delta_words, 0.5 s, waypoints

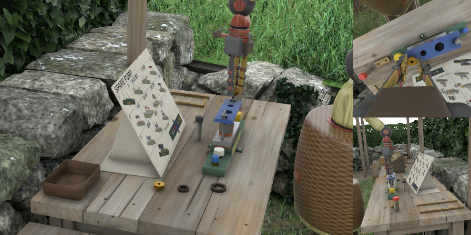R 216 621 1798, 0 100 1, -57 1 -82, 28. Base. Camera 804, 2 38 93, 100 -5 0

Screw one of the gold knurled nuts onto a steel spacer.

R down 9 close 28 B500500500
